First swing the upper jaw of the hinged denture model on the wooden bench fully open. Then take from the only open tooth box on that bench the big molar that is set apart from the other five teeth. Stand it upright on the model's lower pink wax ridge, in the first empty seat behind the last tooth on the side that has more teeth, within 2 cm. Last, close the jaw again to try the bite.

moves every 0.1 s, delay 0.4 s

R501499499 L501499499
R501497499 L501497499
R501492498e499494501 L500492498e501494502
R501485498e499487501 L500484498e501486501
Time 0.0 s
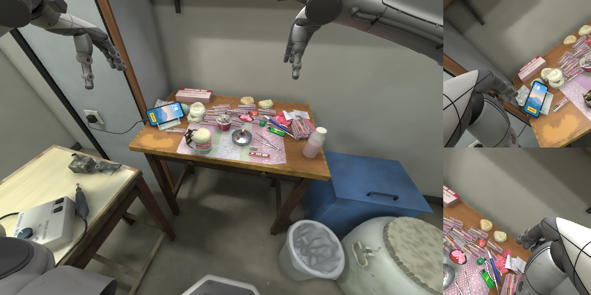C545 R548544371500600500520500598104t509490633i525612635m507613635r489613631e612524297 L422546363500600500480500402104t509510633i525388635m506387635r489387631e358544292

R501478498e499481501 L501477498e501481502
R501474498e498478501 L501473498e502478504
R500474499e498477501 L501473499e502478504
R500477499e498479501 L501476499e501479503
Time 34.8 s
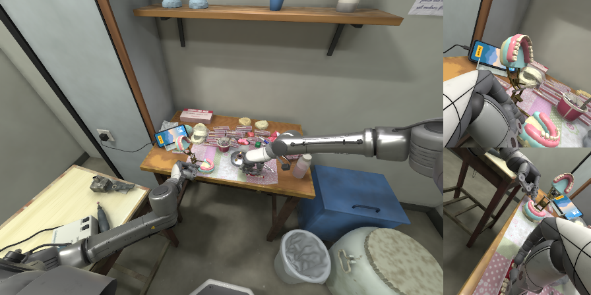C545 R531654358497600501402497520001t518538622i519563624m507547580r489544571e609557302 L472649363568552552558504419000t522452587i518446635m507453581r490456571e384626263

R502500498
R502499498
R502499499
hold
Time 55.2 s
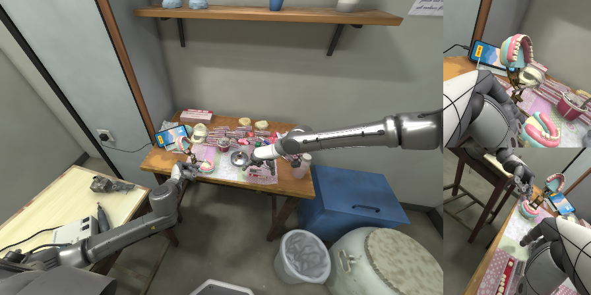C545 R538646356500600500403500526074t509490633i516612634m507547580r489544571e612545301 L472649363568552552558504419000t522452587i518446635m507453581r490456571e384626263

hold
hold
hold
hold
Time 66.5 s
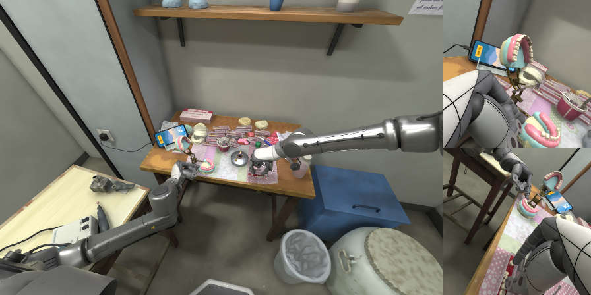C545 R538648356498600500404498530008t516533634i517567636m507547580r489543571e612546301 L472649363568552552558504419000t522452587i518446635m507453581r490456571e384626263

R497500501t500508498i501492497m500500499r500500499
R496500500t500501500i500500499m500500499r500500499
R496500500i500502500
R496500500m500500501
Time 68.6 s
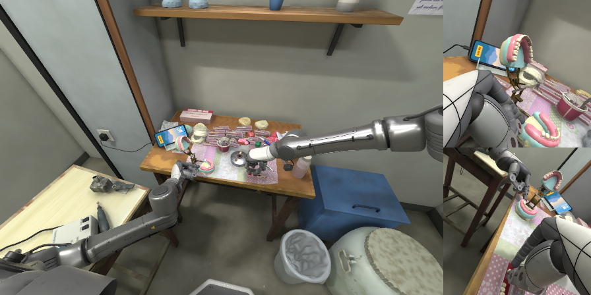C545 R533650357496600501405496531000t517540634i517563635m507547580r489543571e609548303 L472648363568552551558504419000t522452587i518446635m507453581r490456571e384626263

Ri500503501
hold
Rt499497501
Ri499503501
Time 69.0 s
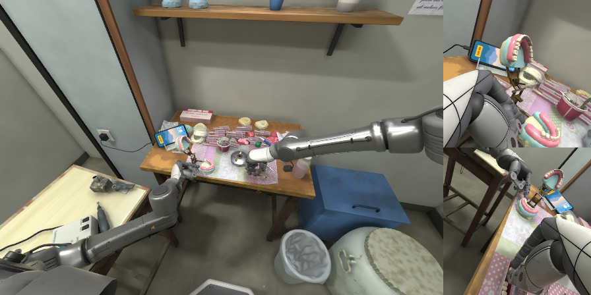C545 R533651357496600501405496531000t517540634i517561635m507547580r489543571e609549303 L472649363568552551558504419000t522452587i518446635m507453581r490456571e384626263

Rt499498501i499502500 Li498493501
Rt500502501i499501500
Rt501503500i500501500
Rt501504500
Rt501505500
hold
Rt500500499i501496499
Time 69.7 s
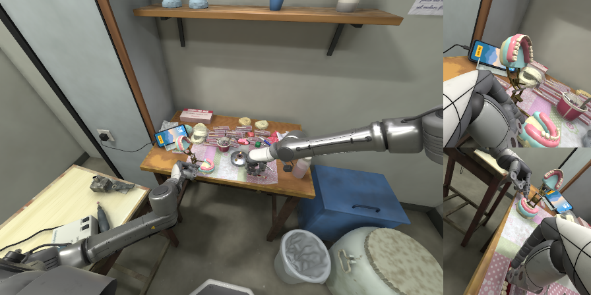C545 R533651358496600501405496531000t517540634i517562635m507547580r489543571e609549303 L472649364568552552558504419000t522452587i518446635m507453581r490456571e384626264

Rt500503498i501491497m500500497r500500497
Rt500503498
R500500499t500505498i501493498m500500496r500500497
R500498499t500505499i501495499m500500497r500500497
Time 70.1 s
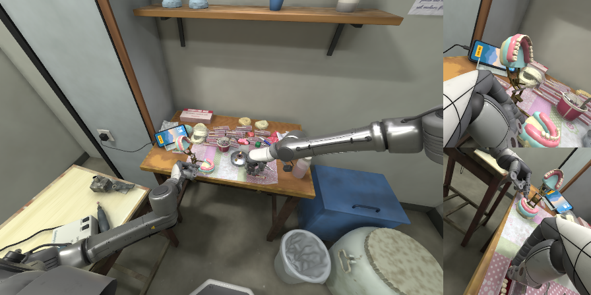C545 R533651358496600501405496531000t518545634i517563636m507547580r489543571e609549303 L472649364568552552558504419000t522452587i518446635m507453581r490456571e384626264

R500497499t500506499m500500497r500500497e500497500
R500495499t500506498m500500497r500500497e499495501
R500494499t500505498m500500497r500501497
R500493499t500504499i500495499m500500497
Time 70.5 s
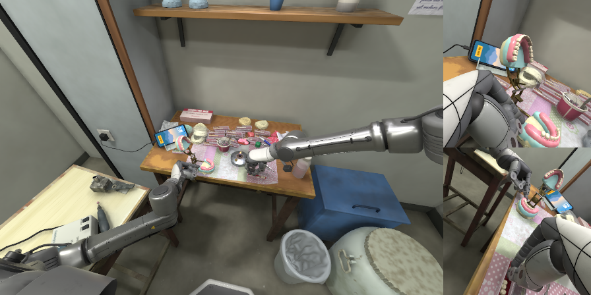C545 R533651357496600501405496531000t517544634i517560635m507547576r489543568e609549303 L472649363568552551558504419000t522452587i518446635m507453581r490456571e384626264

R500492499t499497501i499501501m500499507r500500507
R500491499t500500501i500498501r500499508
R500490499t500499500
R500490499t500505499i501494498m500501501r500500501
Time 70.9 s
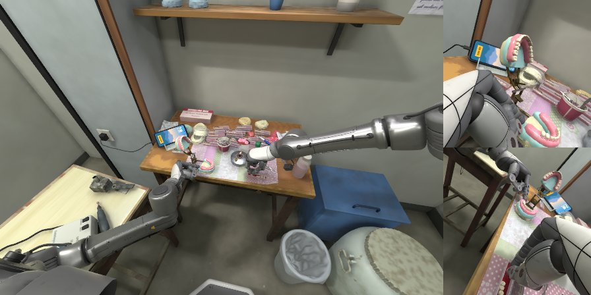C545 R533649357496600501405496531000t518546633i518559635m507548573r489544564e609546303 L472648363568552551558504419000t522452587i518446635m507453581r490456571e384626263

R500494499t501509498i502491497m500500497r500500497
Rt501506499i501495498
Rm500500496r500500497
Rm500500497r500500497
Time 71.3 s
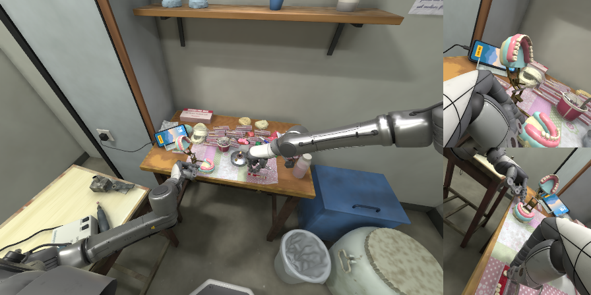C545 R533645357496600501405496531000t517544634i518558636m507547580r489543571e610544303 L472648363568552551558504419000t522452587i518446635m507453581r490456571e384626263

Rm500500497r500501498 L500499499500500500500
R500499499t501504498i501495498m500500498r500501498
Li499493501
Ri501496499
Li499494501
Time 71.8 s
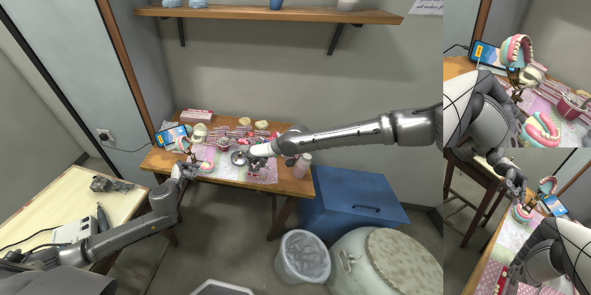C545 R533645357496600501405496531000t518545635i518558636m507547575r489543567e610543302 L472648363568552551558504419000t522452587i518446635m507453581r490456571e384626263

R500500499t500503499i500496499m500500501r500500501
R498501500500500499500t500498499i500500499m500500503r500500503
R498503500t499493500i499505500m500500506r500499505
R498505500500500499500t499492500i499507500m500500506r500499505 Li499495501
R500507499
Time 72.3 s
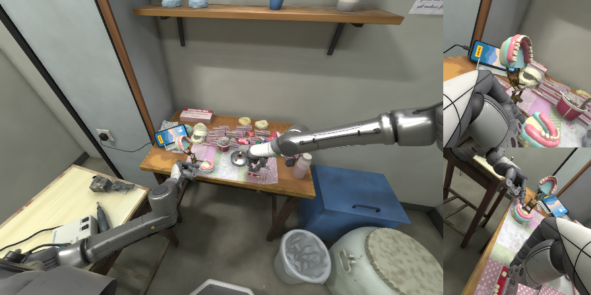C545 R533644357496600501405496531000t518545634i518558636m507547573r489544565e610543302 L472648363568552551558504419000t522452587i518445635m507453581r490456571e384626263

R500507498
R500506498
R500505499
R500503499t500501500
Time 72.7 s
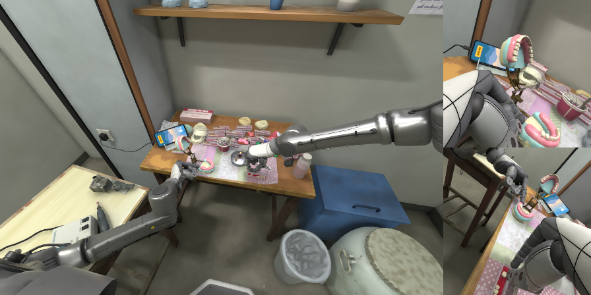C545 R532646358497600501405497531000t517539634i517562636m507547579r489543570e609543303 L472648363568552551558504419000t522452587i518445635m507453581r490456571e384626263

hold
hold
hold
R500499498500501500500t500499500
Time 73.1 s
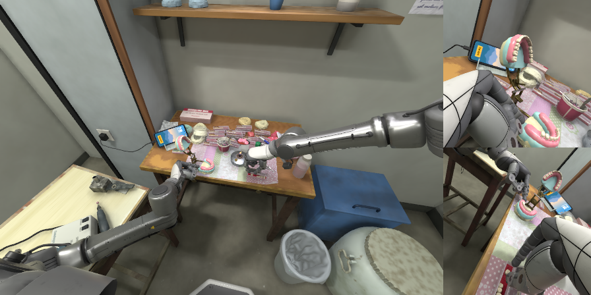C545 R532649357497600500405497531003t516536634i517564636m507547581r489543571e608546303 L472648363568552551558504419000t522452587i518446635m507453581r490456571e384626263

Rt500503500i500496499m500500499r500500499 Li499495501
R500500498t500500501i500499500m499500500r501500500
Rt500501500i500498500r501500500
Ri500502500r500500501
hold
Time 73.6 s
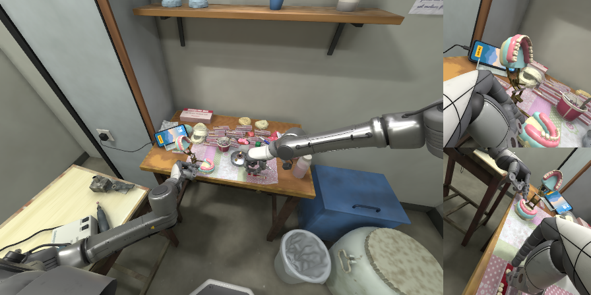C545 R532649357497600500405497531002t516537634i517564636m507547581r489543571e608545303 L472648363568552551558504419000t522452587i518446635m507453581r490456571e384626263

Ri500502500m501500500
R500500498
R500502498
R500503498
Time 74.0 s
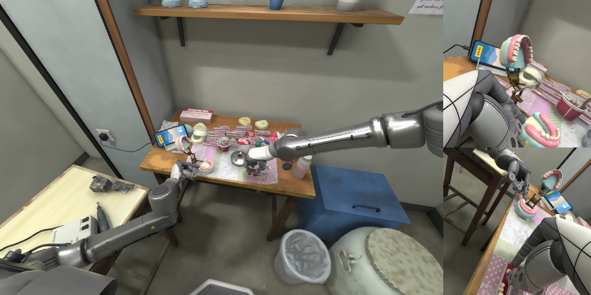C545 R532649357497600500405497531000t517539634i517563635m506547581r489543572e608545304 L472648363568552551558504419000t522452587i518446635m507453581r490456571e384626263

R500503499
R500502499
R500502499
hold
R501501499
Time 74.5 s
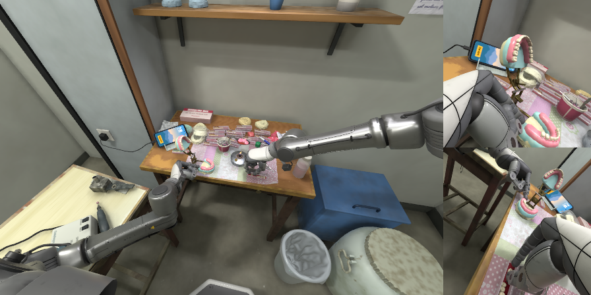C545 R532650357497600500405497531001t517539634i517564635m507547581r489543572e608545304 L472648363568552551558504419000t522452587i518446635m507453581r490456571e384626263

R501502498t500502500i500498500r500500499
R500502498t501506498i501494498m500500497r500500497
Rt500505499
Rt500504499i501494498m500500496r500500497
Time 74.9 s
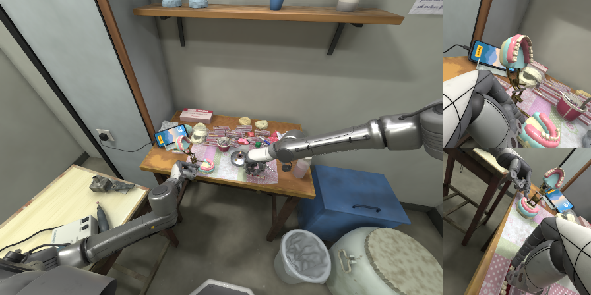C545 R532651357497600500405497531000t517539634i517564635m507547581r489543572e607546304 L472648363568552551558504419000t522452587i518446635m507453581r490456571e384626263

Rt500503499m500500497r500500497
R501502499t500503499m500500497
Rt500503499m500500497r500501498
Rr500501498
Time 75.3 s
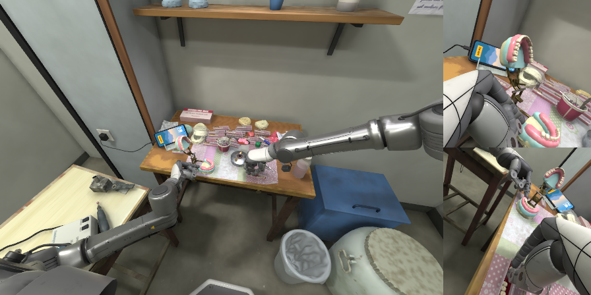C545 R532651357497600500405497531000t517542633i518561634m507547578r489543569e607546304 L472648363568552551558504419000t522452587i518446635m507453581r490456571e384626263

Rm500500498
R501500498r500501498
R501499498t500502499m500500499
R501497499t500503499m500500499
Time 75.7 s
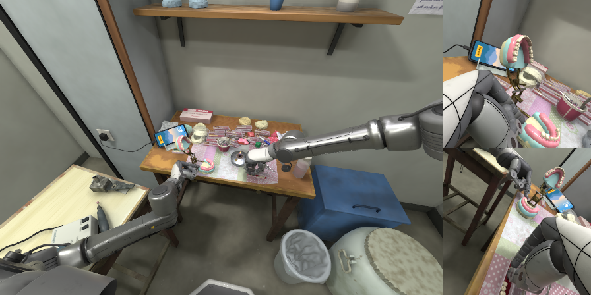C545 R532651357497600500405497531000t517543633i518561634m507547574r489544566e607547304 L472648363568552551558504419000t522452587i518446635m507453581r490456571e384626263

R500496499t500503499
R500495499t500503499i500497499
R500495499t500502500
R500495499t499494502i499505502m499500505r500499506e496493502
R499496498e497493501
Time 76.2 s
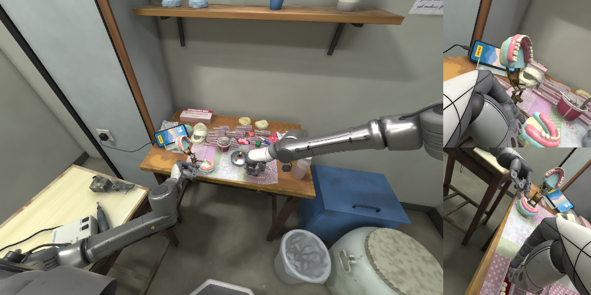C545 R533651357498600500405498531000t517542633i518560634m507547572r489545564e608546304 L472648363568552551558504419000t522452587i518446635m507453581r490456571e384626263

R499497498m500500504r500499506e499498500
Rm500500502r500499503e502504499 Le500502503
Rm500500502
Rm500500502 L501500500
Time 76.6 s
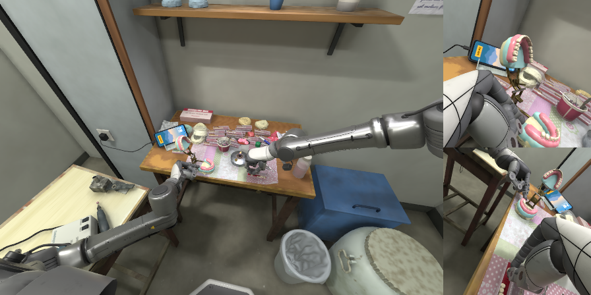C545 R533649357497600500405497532000t517543633i518559634m507547573r489545565e607544304 L472648363568552551558504419000t522452587i518446635m507453581r490456571e384626263

Rt500499500i504501500m500500502
R500499499
Ri504501500
Ri504501500
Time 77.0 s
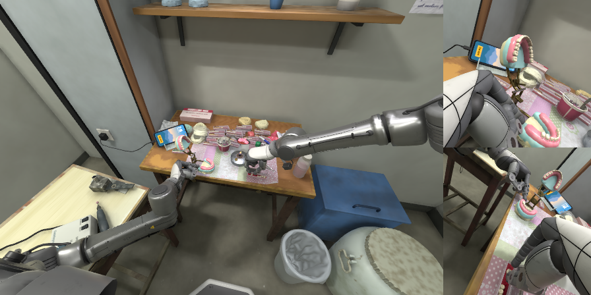C545 R532648357497600500405497531001t516538634i517563636m507547578r489543571e607543304 L472648363568552551558504419000t522452587i518446635m507453581r490456571e384626263

hold
Ri502500500
hold
hold
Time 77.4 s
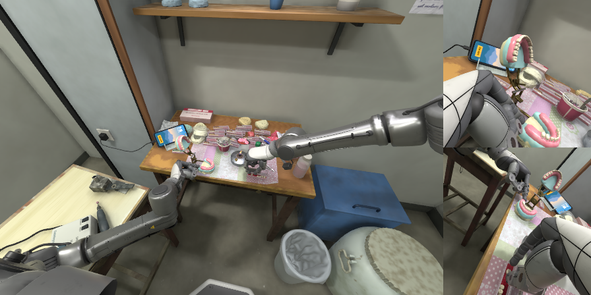C545 R532648357497600500405497531002t516537634i521564636m507547580r489543571e607543304 L472648363568552551558504419000t522452587i518446635m507453581r490456571e384626263

hold
Li499494501
hold
hold
Ri500499500
hold
Ri500499500
hold
Li499493501
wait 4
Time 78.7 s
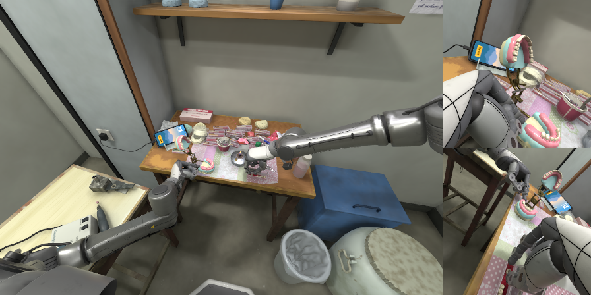C545 R532648357497600500405497531002t516537634i525563636m507547580r489543571e607543304 L472648363568552551558504419000t522452587i518446635m507453581r490456571e384626263

R499500498500506500500e499500501
R499500498500511500500e519527487 Le502499502
R501499499500514501500e530543479
R505501501500515501500 L501500499
R503500501501515501500
R500500500501514501500
R501501500501509501500
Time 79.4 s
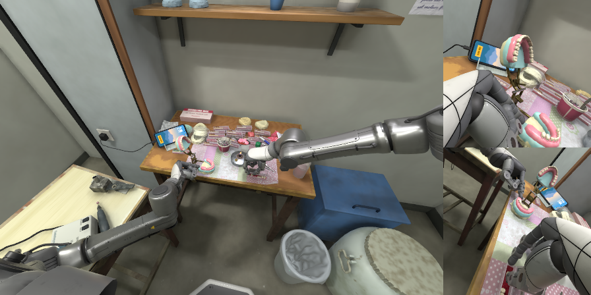C545 R532649357498600500409498541002t516537634i525563636m507547580r489543571e610547302 L472648363569552551558504419000t522452587i518446635m507453581r490456571e384626263

R501502500
R500503499 Li498494501
R500503499500500500500
R500502499
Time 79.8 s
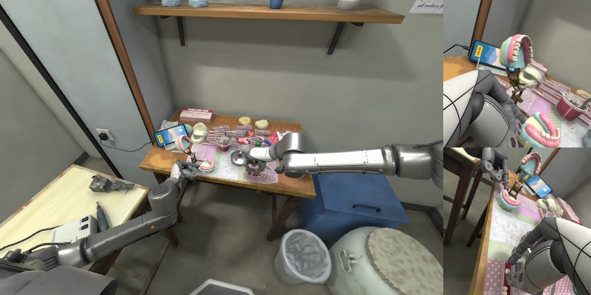C545 R533648358497600501419497558002t516537634i525563636m507547580r489543571e618562295 L472647363568552551558504419000t522452587i518446635m507453581r490456571e383625264

R500502499 Li499495501
R500502499
R501502499
hold
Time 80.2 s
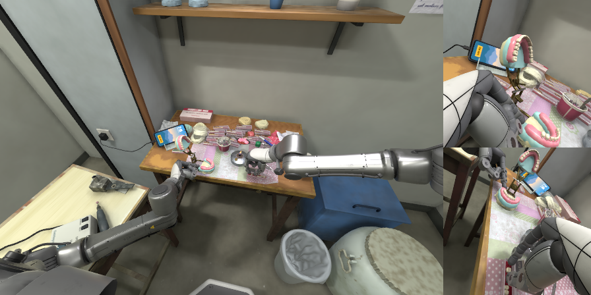C545 R533650358497600501419497559002t516537634i525563636m507547580r489543571e619564293 L472647363568552551558504419000t522452587i518446635m507453581r490456571e384625264

R500502499t500499500
R500502499t500498501
hold
Ri501500500
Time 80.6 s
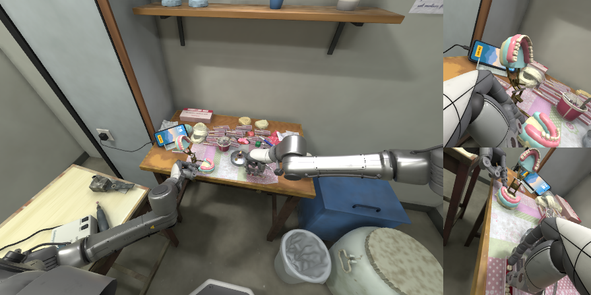C545 R533650358497600501419497559001t516538634i525563636m507547580r489543571e619565294 L472648363568552551558504419000t522452587i518446635m507453581r490456571e384625264

Rt500497501
Rt500501501
Rt500503501
Rt501505500
Rt501505499i499500500
Rt501506497
Rt501502497
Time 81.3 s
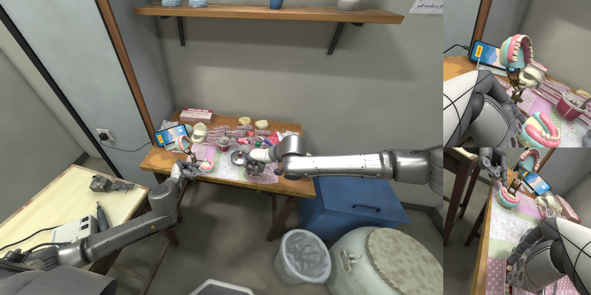C545 R533650358497600501419497559001t516538635i525563635m507547580r489543571e619565294 L472648363568552551558504419000t522452587i518446635m507453581r490456571e384625264

Rt500499497
Rt499495499
Rt499496502i500499500
hold
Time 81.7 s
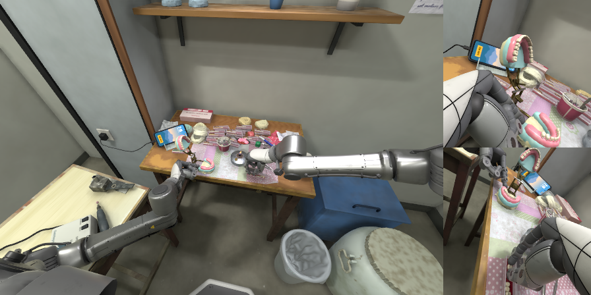C545 R533651358497600501419497559000t517544634i525563636m507547580r489543571e619565294 L472648363568552551558504419000t522452587i518446635m507453581r490456571e384625264

Ri501500500
Rt500499502
hold
Rt500501500i500501500
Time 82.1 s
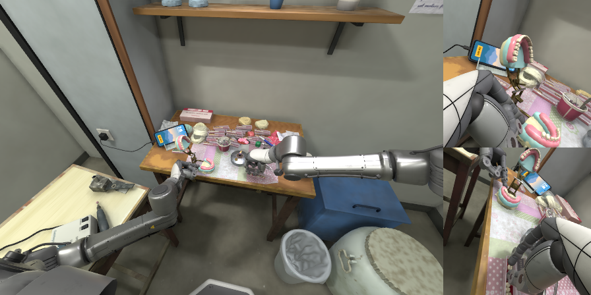C545 R533651358497600501419496559000t517540633i525562636m507547580r489543571e619565294 L472648363568552551558504419000t522452587i518446635m507453581r490456571e384625264

R501501499i499500500
hold
R500500499
Ri500499500
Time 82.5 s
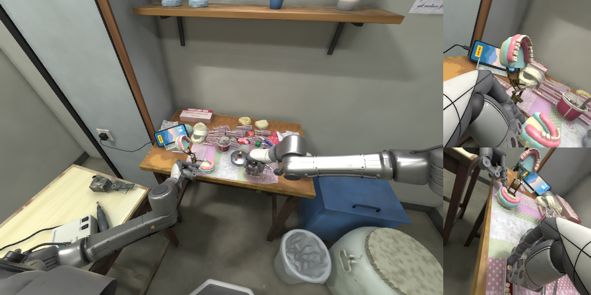C545 R533650358497600501419497559000t517541634i525563636m507547580r489543571e619565294 L472648363568552551558504419000t522452587i518446635m507453581r490456571e384625264

Ri500498499
hold
hold
Ri500501500
Rt500501500i500501500
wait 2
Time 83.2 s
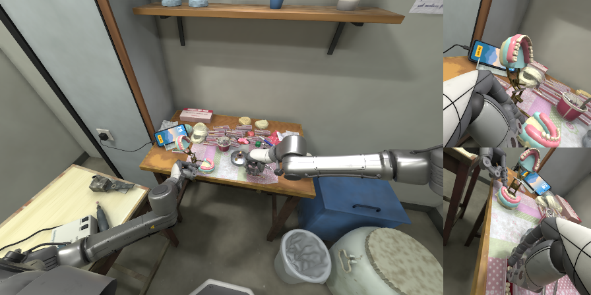C545 R533650358497600501419497559000t517541634i525562635m507547580r489543571e619565294 L472647363568552551558504419000t522452587i518446635m507453581r490456571e384625264

Rt500499501i500499500
hold
Rt500498501
Rt499497500i500501500
Rt500498500
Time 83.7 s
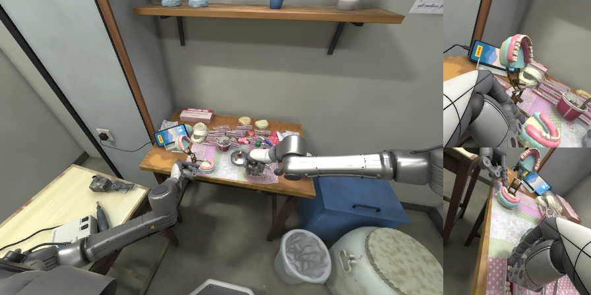C545 R533650358497600501419497559000t517542634i525562635m507547580r489543571e619565293 L472648363568552551558504419000t522452587i518446635m507453581r490456571e384625264

hold
Rt500498500i500499500 Li498494501
hold
hold
Ri500501500
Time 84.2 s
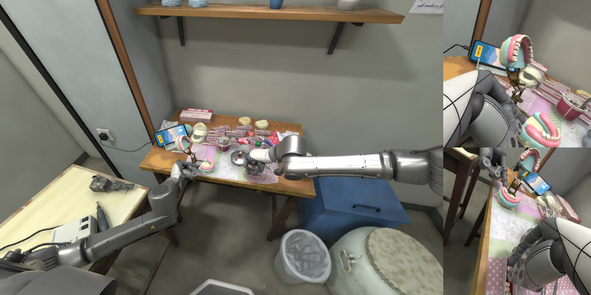C545 R533650358497600501419497559000t517541634i525562635m507547580r489543571e619565294 L472648363568552551558504419000t522452587i518446635m507453581r490456571e384625264

Rt500500501
Rt500501500
Rt500501500i500499500
hold
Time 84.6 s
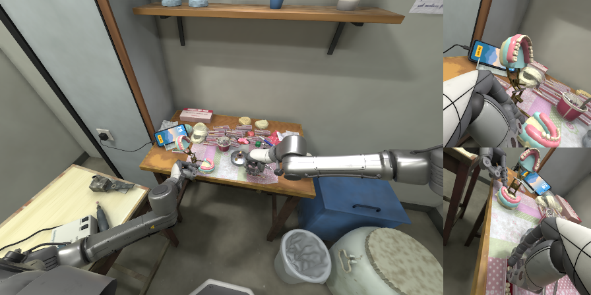C545 R533650358497600501419497559000t517541634i525561635m507547580r489543571e619565294 L472648363568552551558504419000t522452587i518446635m507453581r490456571e384625264

hold
R501501499i500501500
hold
R501502500
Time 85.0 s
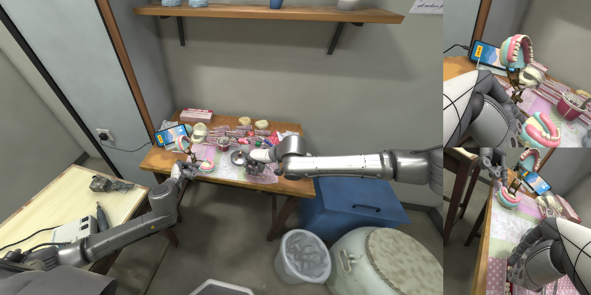C545 R533650358497600501419497559000t517542634i525562635m507547580r489543571e619565294 L472648363568552551558504419000t522452587i518446635m507453581r490456571e384625264

R501503500i500499500
hold
hold
hold
R500501500499500498500
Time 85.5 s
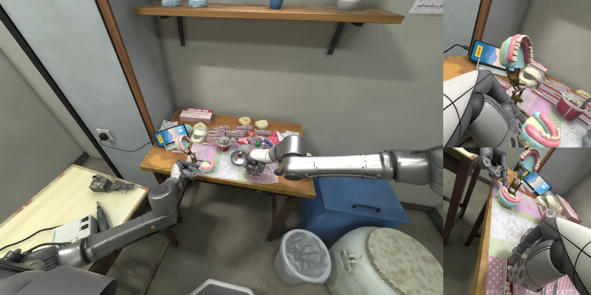C545 R533651358497600501419497559000t517543634i525562635m507547580r489543571e619565294 L472648363568552551558504419000t522452587i518446635m507453581r490456571e384625264

R499500500499500496500
R499499500500500496500t500499500 Li499494501
hold
hold
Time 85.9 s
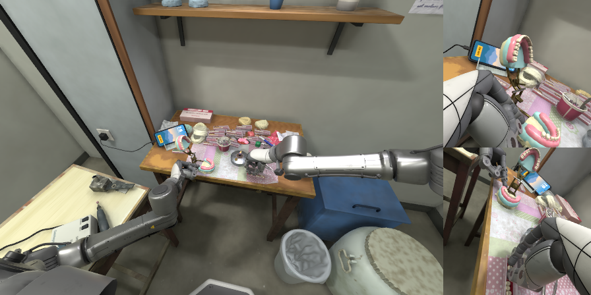C545 R533651358497600501419497559000t517543634i525562635m507547580r489543571e619565294 L472648363568552551558504419000t522452587i518446635m507453581r490456571e384625264

hold
hold
Ri500501500
Rt500501500i500499500
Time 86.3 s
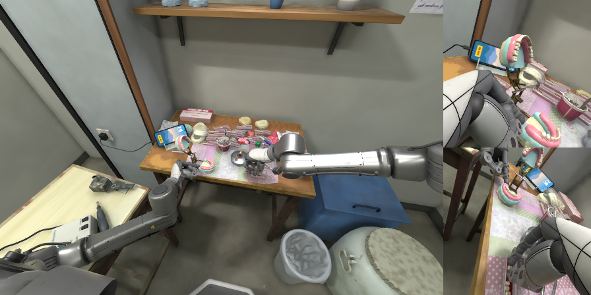C545 R533650358501600500419501559000t517542634i525562635m507547580r489543571e617564295 L472648363568552551558504419000t522452587i518446635m507453581r490456571e384625264

hold
hold
Ri500499500
R500500499
hold
Ri500499500
hold
hold
Ri500499500
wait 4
R500499499
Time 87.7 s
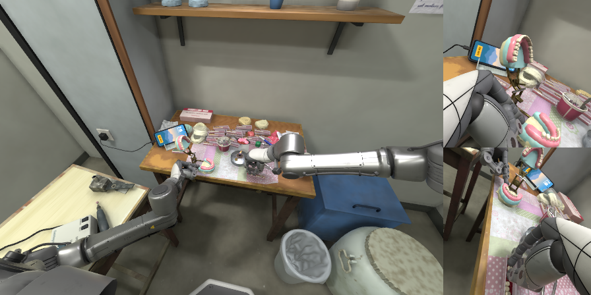C545 R533650358501600500419501559000t517542634i525560635m507547580r489543571e617564295 L472648363568552551558504419000t522452587i518446635m507453581r490456571e384625264

R500498499
R500497499
R500497499
R500496499t500500501
R500495499
R500493499
R500493499
R500492499t500499500
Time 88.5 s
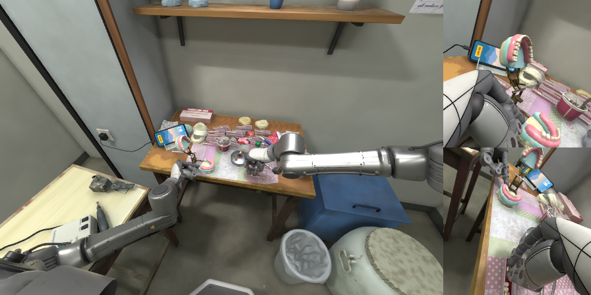C545 R533650358501600500419501559000t517543634i525560635m507547580r489543571e617563295 L472647363568552551558504419000t522452587i518446635m507453581r490456571e384625264

R500492499
R500494499
Rt500500499
hold
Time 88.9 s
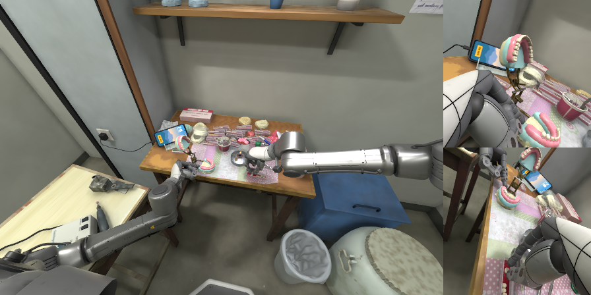C545 R533647358501600500419501559000t517542635i525560635m507547580r489543571e618561295 L472648363568552551558504419000t522452587i518446635m507453581r490456571e384625264

Rt500501500
Ri500501500
hold
hold
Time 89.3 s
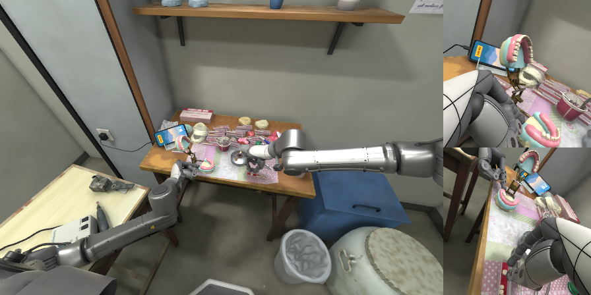C545 R533646358501600500419501559000t517542635i525560635m507547580r489543571e618560295 L472648363568552551558504419000t522452587i518446635m507453581r490456571e384625264

Ri500501500
Ri500501500
Ri500501500
Ri500501500
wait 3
R500503500499498499500
R501506500499497499500
R500507500500497499500
R500506498
R500505498
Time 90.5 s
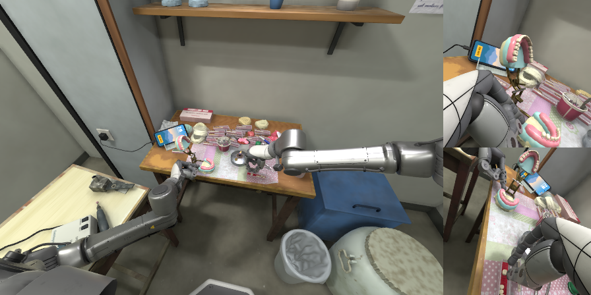C545 R533646358501600500419501559000t517543635i525562635m507547580r489543571e618560295 L472648363568552551558504419000t522452587i518446635m507453581r490456571e384625264

R500505499
hold
R500502499
R501501499
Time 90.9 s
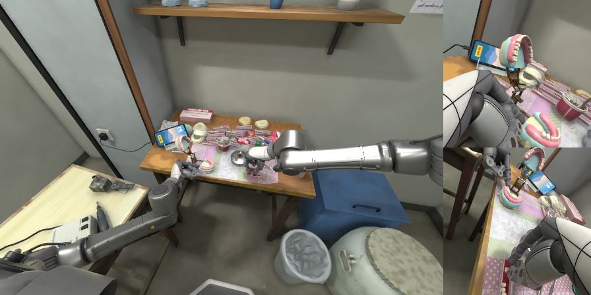C545 R533648358503600500417502556000t517543635i525562635m507547580r489543571e616560296 L472648363568552551558504419000t522452587i518446635m507453581r490456571e384625264

R501501499
Rt500499500
R500500499t500498500
hold
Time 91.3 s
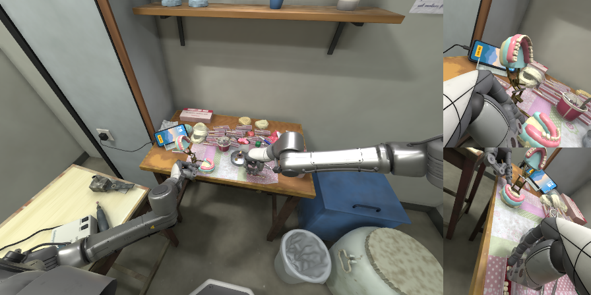C545 R533650358503600500417502556000t517543635i525562635m507547580r489543571e616561296 L472648363568552551558504419000t522452587i518446635m507453581r490456571e384625264

Li499495501
Rt500500499i500498499
Rt500501500i500497499
Rt500503499
Rt500501501
Li499494501
